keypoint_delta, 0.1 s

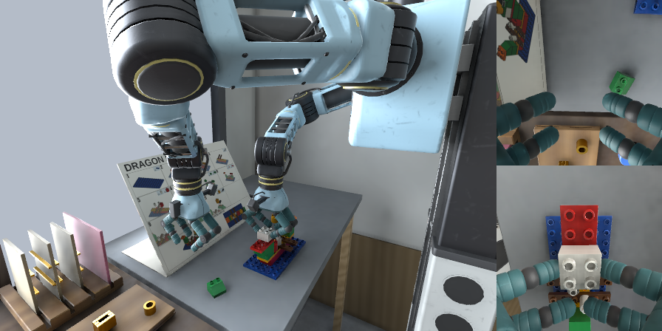R 53 341 579, -1 100 0, -84 -1 55, 26, tips 19 -20 109, 19 22 109, -19 11 105, -19 -11 104. L -132 330 518, 0 100 0, 85 0 -53, 38, tips 19 27 112, 19 -28 112, -19 -27 112, -19 27 112. Base. Camera 421, 0 26 97, 100 0 0

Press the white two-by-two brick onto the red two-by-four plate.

R500508500488499508513499491t500507496i500489494m500500500r500500500 L500500500496500502504500497t500500499m500500500r500500500 B500500500
